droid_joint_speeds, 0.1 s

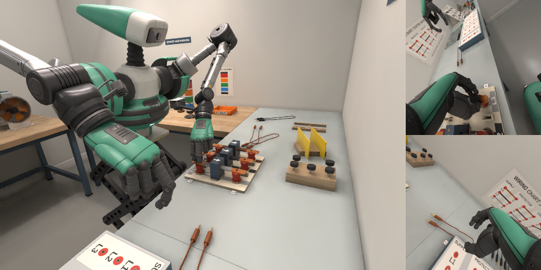R joints 24 131 -25 117 -50 31 173, 457 -412 993, 0 1 -100, 99 16 0, 40, tips 15 19 124, 24 74 125, 6 74 126, -10 41 66, -22 39 60. L joints 138 23 -132 132 65 -19 54, 341 -46 870, 0 0 -100, -34 94 0, 18, tips 16 -31 124, 24 -63 125, 6 -64 125, -10 -43 56, -22 -42 51. Torso joints 200. Base. Camera 701 -630 1216, -47 81 -36, 88 48 -6

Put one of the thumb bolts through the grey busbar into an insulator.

[0.02, 0.00, -0.02, 0.00, 0.00, 0.00, -0.01, 0.58, 0.000, 0.000, 0.000, 0.000, 0.000, 0.000, 0.000, 0.000, 0.000, 0.000, 0.000, 0.000, 0.000, 0.000, 0.000, -0.01, 0.00, 0.01, 0.01, -0.01, -0.02, 0.01, 0.92, -0.005, 0.119, 0.029, 0.011, -0.072, 0.018, 0.002, -0.051, 0.027, 0.000, 0.000, 0.000, 0.000, 0.000, 0.000, 0.000, 0.000, 0.000, 0.00]
